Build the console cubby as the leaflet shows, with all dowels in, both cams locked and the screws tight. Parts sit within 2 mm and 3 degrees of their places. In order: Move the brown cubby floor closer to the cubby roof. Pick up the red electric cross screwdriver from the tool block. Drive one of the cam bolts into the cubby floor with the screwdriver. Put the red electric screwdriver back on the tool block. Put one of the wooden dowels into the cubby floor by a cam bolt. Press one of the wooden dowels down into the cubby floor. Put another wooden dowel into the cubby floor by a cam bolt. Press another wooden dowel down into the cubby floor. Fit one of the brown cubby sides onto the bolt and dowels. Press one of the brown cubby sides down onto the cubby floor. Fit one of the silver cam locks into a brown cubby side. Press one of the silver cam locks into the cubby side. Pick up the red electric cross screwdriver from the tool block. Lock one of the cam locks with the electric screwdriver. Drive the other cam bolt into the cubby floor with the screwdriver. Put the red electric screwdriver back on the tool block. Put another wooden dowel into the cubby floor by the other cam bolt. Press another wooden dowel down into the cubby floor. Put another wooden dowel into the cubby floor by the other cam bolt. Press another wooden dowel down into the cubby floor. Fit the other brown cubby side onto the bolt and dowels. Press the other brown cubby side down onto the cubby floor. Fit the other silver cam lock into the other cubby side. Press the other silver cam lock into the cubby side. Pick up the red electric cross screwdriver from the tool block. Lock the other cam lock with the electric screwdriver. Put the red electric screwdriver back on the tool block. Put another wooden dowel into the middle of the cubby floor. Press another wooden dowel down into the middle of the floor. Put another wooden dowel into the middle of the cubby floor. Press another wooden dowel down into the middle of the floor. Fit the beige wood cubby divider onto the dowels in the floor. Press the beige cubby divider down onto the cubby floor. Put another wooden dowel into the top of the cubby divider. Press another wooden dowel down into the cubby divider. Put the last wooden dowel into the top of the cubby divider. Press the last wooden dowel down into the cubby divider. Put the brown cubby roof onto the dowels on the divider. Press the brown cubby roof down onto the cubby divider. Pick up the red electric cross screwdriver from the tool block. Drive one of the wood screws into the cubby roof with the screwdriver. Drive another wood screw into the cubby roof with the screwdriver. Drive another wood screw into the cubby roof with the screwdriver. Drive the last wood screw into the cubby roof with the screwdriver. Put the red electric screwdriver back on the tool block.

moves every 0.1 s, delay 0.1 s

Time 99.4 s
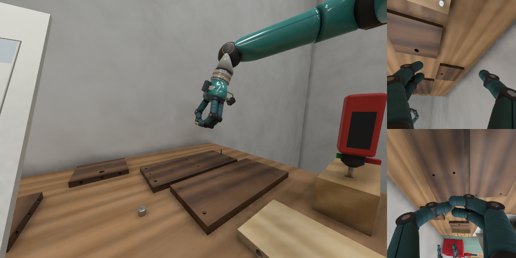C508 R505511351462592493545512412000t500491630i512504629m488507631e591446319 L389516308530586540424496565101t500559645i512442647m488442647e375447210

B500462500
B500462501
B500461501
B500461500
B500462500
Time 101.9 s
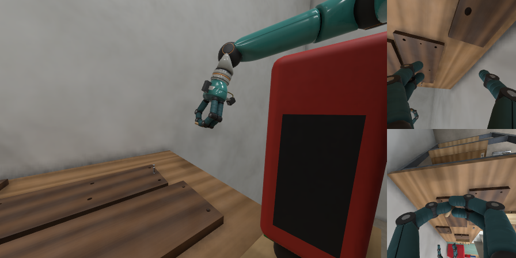C508 R505511351462592493545512412000t500491630i512504629m488507631e592446321 L389516308530586540424496565101t500559645i512442647m488442647e377447211

hold
Lt500504500i500497500m500497500
Lt500509501i500491501m500491501
Lt500513500i500487500m500487500
Lt500511500i500489500m500489500
Li500494499m500494499
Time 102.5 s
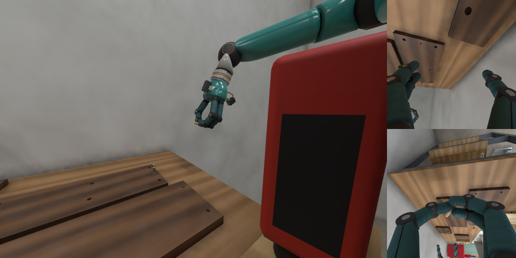C508 R505511351462592493545512412000t500491630i512504629m488507631e592446321 L389516308530586540424496565119t500569646i512432647m488432647e377447211

hold
Li500499500m500499500
hold
R499500499 L501500500500501500500t500494500i500506500m500506500
R495500497501498501500 L505500502502504502500t500488500i500512500m500512500
R488500494501496503500 L511500504505508504500t500489500i500511500m500511500
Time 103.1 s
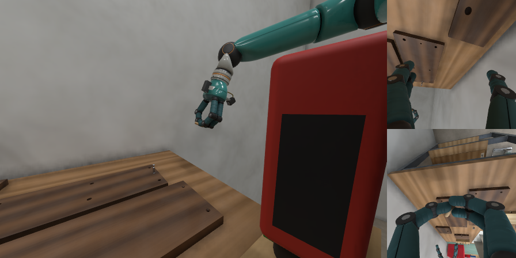C508 R505511351462592493545512412000t500491630i512504629m488507631e592446321 L389516308531586540425496566126t500573646i512428647m488428647e377447211

R480501489502493504500 L521499506508513506500t500491499i500511499m500511499
R472501484504490505500 L528499507511518509500t500494500i500511500m500511500
R465501480505488507500 L533499508513522511500t500495500i500511500m500511500
R460502477506486509500 L536500508514524512500t500494500i500512500m500512500
R457503476506486509500e476497511 L538500508514524513500t500493500i500512497m500512497
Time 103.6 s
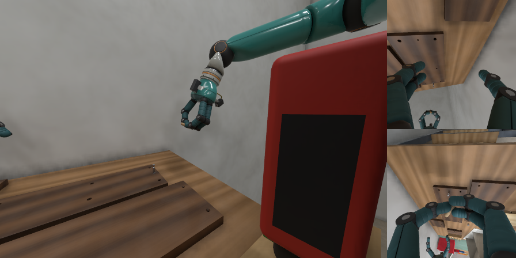C508 R492512344456589492557521420000t500491630i512504629m488507631e587446324 L401515311531583546448475581094t500558646i512447647m488447647e377447212

R457504476506486509500e474497511 L537500506514523514500t500492500i500512492m500512492
R457505476507486510500e473500511 L537500504515523515500t500492500i500513485m500513485
R458507476508486510500e472502511 L538502502515523515500t500491497i500511487m500511487
R458508476508486510500e469504511 L538502500515523515500t500491493i500510492m500510492
R458511476508486510500e467504510 L537503496514522515500t500491490i500510498m500510498
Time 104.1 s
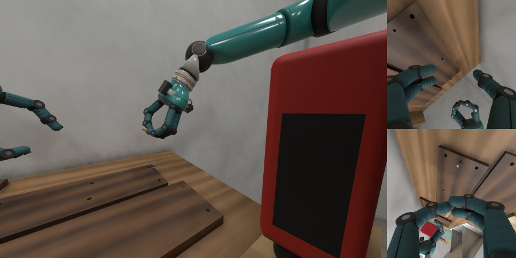C508 R468514331443582490570542442000t500491630i512504629m488507631e572445330 L422515314532578554497443582061t500546645i512468633m488468633e379446215

R460516477509487510500 L536505492514522516500t500487487i500512500m500512500
R464519480509488510500 L533506490514520516500t500489490i500507500m500507500
R472523485509490509500 L526507490512516513500t500492494i500506499m500506499
R482524490507492507500 L519509494508512509500t500494498e499507505
R491518495504494505500 L512510502504506505500t500495500i500503500m500503500e501509510
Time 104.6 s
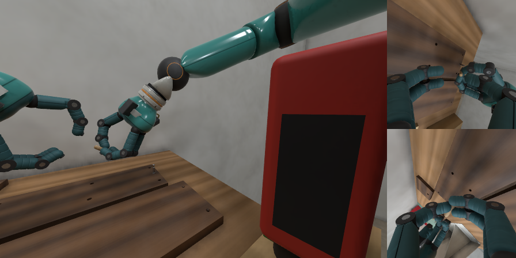C508 R448523320432573488572562468000t500491630i512504629m488507631e554450335 L441518310533572561543431558031t500529630i512481631m488481631e380445219

R498511499503497503500 L506510507t500492500e502508511
R500506500 L502506505e500505505
R500501500 Lt500495500e500501501
Lt500499499i500501499m500501499
Lt500501500i500500499m500500499
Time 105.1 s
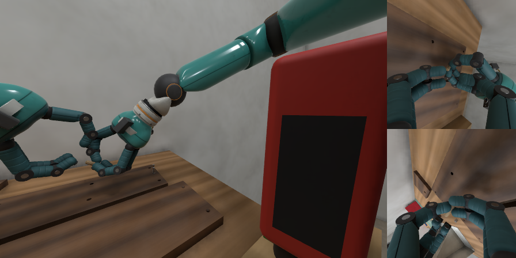C508 R445529318430570488571567476000t500491630i512504629m488507631e551454336 L444522311533571562549431553019t500520629i512484631m488484631e381448223

L501500500t500499499i500501499m500501499
L501502500501501498500t500495498i500503499m500503499
L500504499503502497500t500493497i500505498m500505498
L500506499504503495500t500499501i500499501m500499501
L501507499504504494500
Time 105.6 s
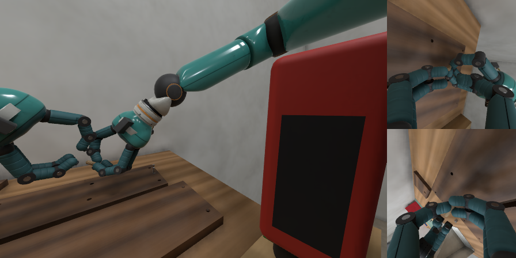C508 R445529318430570488571566475000t500491630i512504629m488507631e551454336 L444523311537568563548428550011t500515627i512487629m488487629e380450222

L501507500504503494500
L502506500503502495500
L502506502502502497500
L503505504
L503504504
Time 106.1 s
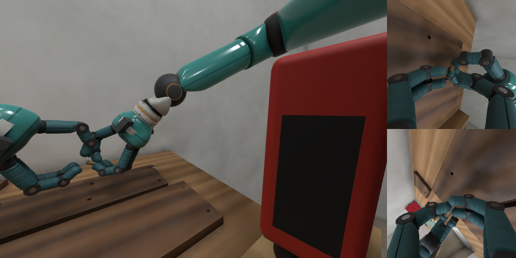C508 R445529318430570488571566476000t500491630i512504629m488507631e551454336 L446526311545561565544421543016t500517629i512484630m488484631e378457220

L502502503
hold
hold
L500501501
L501502502
L502503502
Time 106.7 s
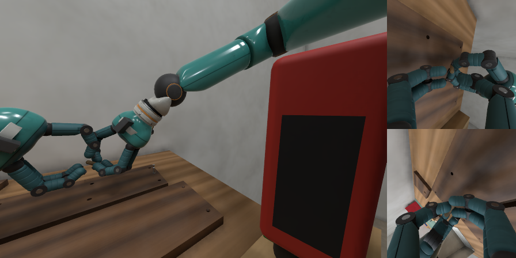C508 R445529318430570488571566475000t500491630i512504629m488507631e551454336 L446527313545561565544421543016t500517629i512484631m488484631e378458222

L502503503
L502502503
L502502503
L501502503500499500500
L501501502
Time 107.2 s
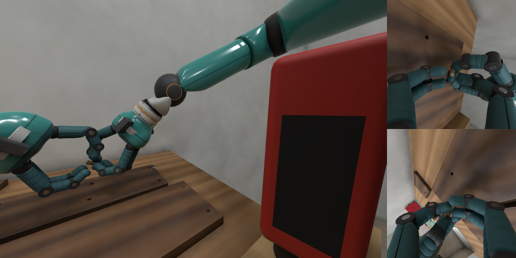C508 R445529318430570488571566475000t500491630i512504629m488507631e551454336 L447529314545561565544421543016t500517629i512484631m488484631e378460223

hold
L500501500
hold
hold
Lt500496500i500504500m500504500
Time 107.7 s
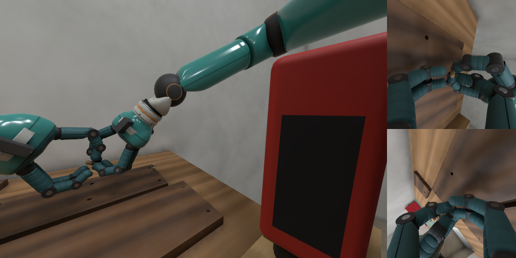C508 R445529318430570488571566475000t500491630i512504629m488507631e551454336 L448529315545561565543421544016t500517629i512484631m488484631e378461224

Lt500495500i500505500m500505500
Li500505500m500505500
Lt500496500i500504500m500504500
Lt500500499i500500499m500500499
Lt500501500i500501500m500501500
Lt500500499i500501499m500502499
Lt500498499i500503499m500503499
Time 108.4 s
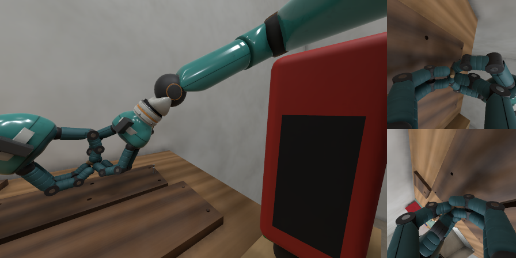C508 R445529318430570488571566475000t500491630i512504629m488507631e551454336 L448529315545561565543421544007t500513629i512490630m488489630e378461224

Lt500497500i500501500m500499500
Lt500499500m500501500
Lt500498499i500501500m500502499
Lm500503499
Lt500497499i500502499m500503499
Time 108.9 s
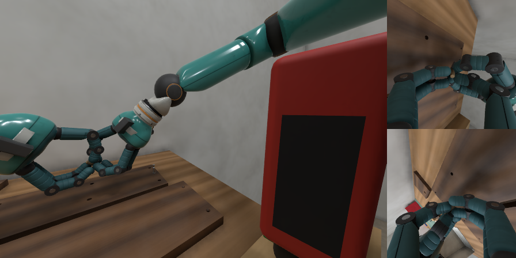C508 R445529319430570488571566476000t500491630i512504629m488507631e551454336 L448529315545561565543421544004t500512629i512491630m488489630e378461224

Rt500501499m500496497 Lm500503499
Rt500501500m500499499
Rt500499500i500501500m500501500 Lm500503499
Rt500498500i500503500m500502500
Rt500496500i500504500m500503500 Li500502499
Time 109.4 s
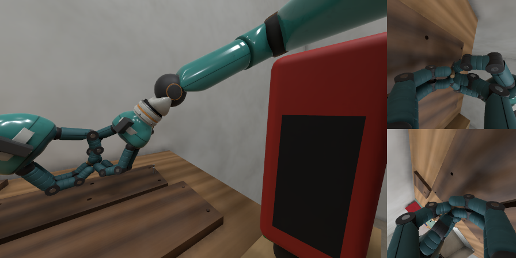C508 R445529319430570488571566476000t500490630i512504629m488508631e551454336 L448529314545561565543421544003t500511629i512491630m488491630e378461224

Rt500496500i500504500m500503500
Rt500498500m500503500
hold
Rm500502500 Li500502500
Rm500501500 Lt500499500i500501500m500500501
Lm500499501
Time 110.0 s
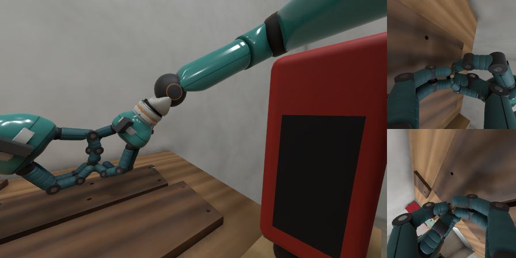C508 R445529318430570488571566476006t500487630i512509629m488512631e551454336 L448529315545561565543421544001t500510629i512491630m488493629e378461224

Ri500501500 Lt500501500
hold
hold
L499498499t500499500
L498497498
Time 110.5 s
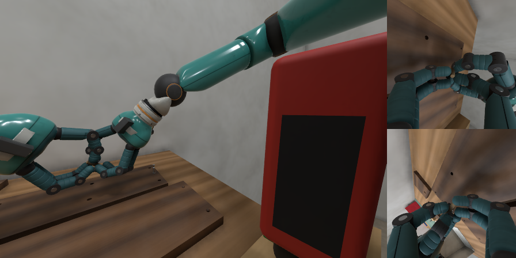C508 R445529318430570488571566476007t500487630i512510629m488513631e551454336 L448529315545561565543421544003t500512629i512491630m488492630e378461224

Ri500501501 L498497496
Ri500502501 L497496495
L496495494e501488497
Re499498500 L496494494e501487496
Rm500499500 L496494494e499490493
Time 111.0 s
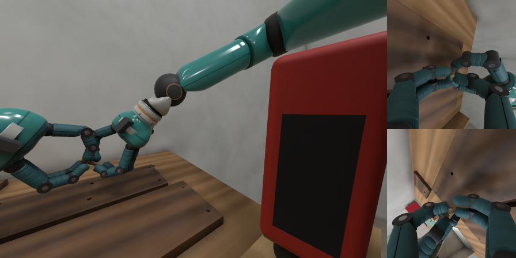C508 R445528319430570488571566475007t500487630i512511630m488512631e551454336 L446527312545561565543421544002t500511629i512491630m488492630e378457222

L496494494e499491493
L497498496e500497497
L499498499e500500499
hold
hold
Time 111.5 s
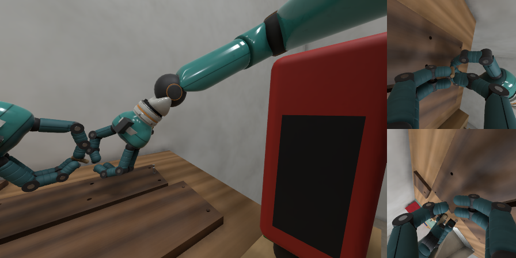C508 R445529318430570488571566475007t500487630i512511630m488512631e551453336 L444525310545561565543421544002t500511629i512491630m488492630e377454219

hold
hold
R505496501 L498497496
R510490502 L497493493498500501500
R516484503 L501490494493499503500
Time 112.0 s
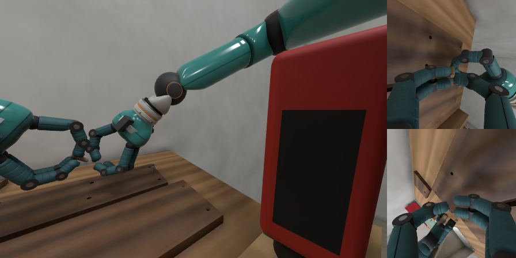C508 R446527319430570488571566475007t500487630i512511630m488512631e552452336 L444524309545561565543421544002t500511629i512491630m488492630e377453218

R520481503 L506490498486498506500
R523479500 L511493505482496509500e537448534
R524478497 L516496512480495510500e534470537
R528475491500500497500 L521500514477495511500e535486542
R534469483501500493500 L524501515475494512500
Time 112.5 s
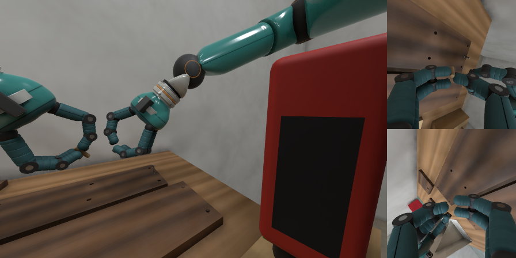C508 R457518319430570488570567475007t500487630i512511630m488512631e566447332 L448521310533581549549441564002t500511629i512491630m488492630e391434230

R539465479502500487500 L526499516476493513500
R540464477503499481500 L526500516476493514500
R539465476504499477500e508474486 L527502518478494513500
R538465476504500476500 L529504520482495511500
R538465476504500476500 L534508523489496507500
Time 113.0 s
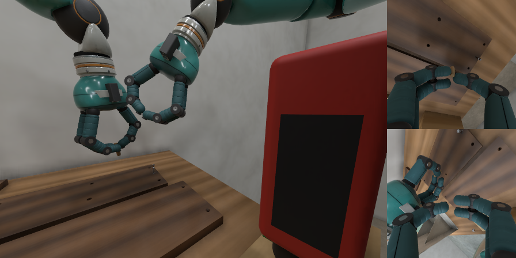C508 R478500308451587492586547478007t500487630i512511630m488512631e579436324 L461522318507599510549488586002t500511629i512491630m488492630e417434255

R538465475504500476500e490485496 L539513525496498503500
R535467477504500477500e485491501 L532519521
R531472480503500480500e483492502 L518524514
R521480485502500484500e483492502 L507523508
R511489492502500489500e483495503 L502517503
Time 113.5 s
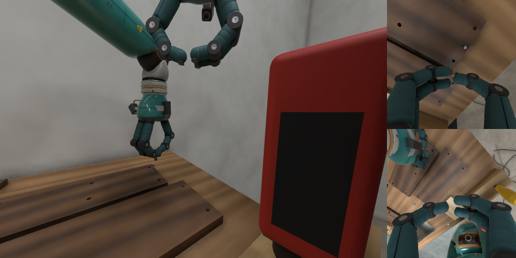C508 R499482295489599499597510480007t500487630i512511630m488512631e575428322 L477530328500600499547500588002t500511629i512491630m488492630e440447268

R504496497501500493500 L500511500
hold
hold
hold
L500504499
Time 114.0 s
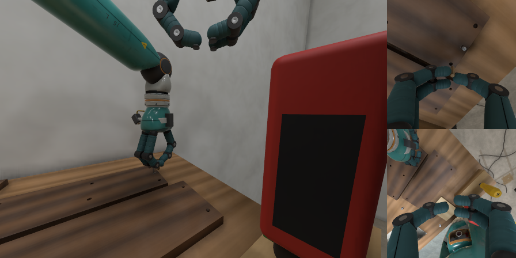C508 R503480293500600500598500480007t500487630i512511630m488512631e570427322 L478535329500600500547500588002t500511629i512491630m488492630e441451269

L501509498
L502512498500500501500
L501512498
L500509499
L500506499
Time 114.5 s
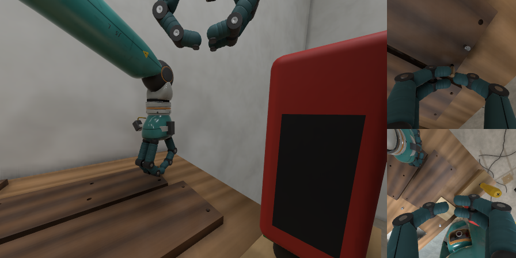C508 R502480293500600500598500480007t500487630i512511630m488512631e570427322 L479540328499600500547500588002t500511629i512491630m488492630e441453270

L500504500
L500504500
L500504500
L501504500
L501504500
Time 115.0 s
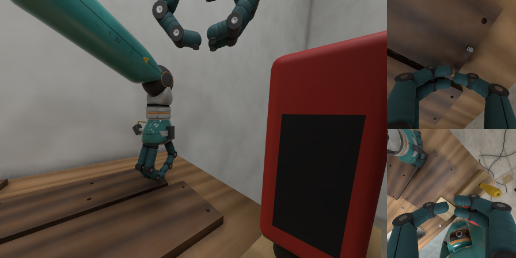C508 R502480293500600500598500480007t500487630i512511630m488512631e570427323 L479543328499600500547500588002t500511629i512491630m488492630e441454270

L500504500
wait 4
Li500501500
Lt500502500i500498500m500498500
Lt500503500i500497500m500497500
Lt500505500i500495500m500495500
Lt500505500i500494500m500493500
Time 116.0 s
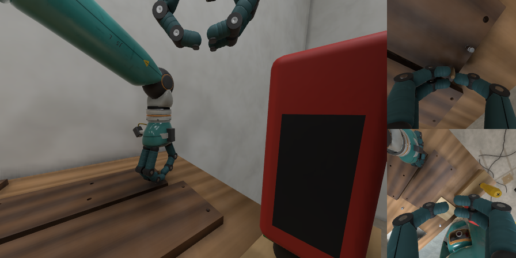C508 R502480293500600500598500480007t500487630i512511630m488512631e570427323 L479544328499600500547500588005t500513629i512490630m488490630e441455270

hold
Li500497500
hold
hold
L500497500
L500493500
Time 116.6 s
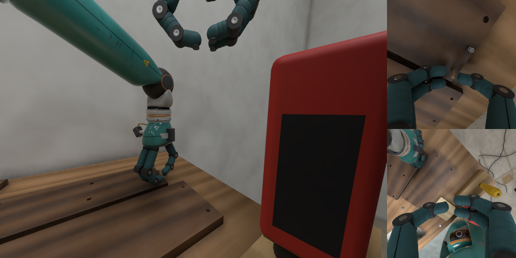C508 R502480293500600500598500480007t500487630i512511630m488512631e570427322 L479544328499600500547500588016t500517629i512484630m488484630e441455270

L499489499
L498486498
L495488496
L491495493
L491502492
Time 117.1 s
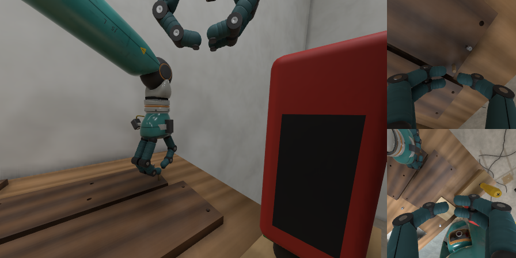C508 R502480293500600500598500480007t500487630i512511630m488512631e570427322 L478538327499600501547500588017t500517629i512484630m488484630e439451269

L495506496
L499508499
L500508500
L499509499
L499510499
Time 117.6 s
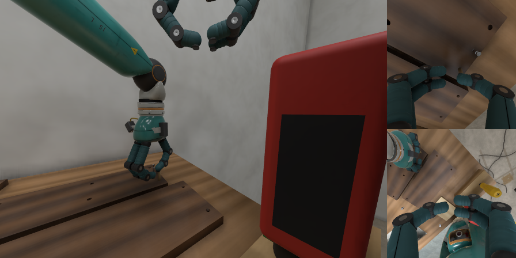C508 R502480293500600500598500480007t500487630i512511630m488512631e570427323 L475540325500600501547499588016t500517628i512484630m488484630e437451268

L499511499
L499512498t500502503
L499513498t500503504
L499514498t500503505
L498514497t500504506
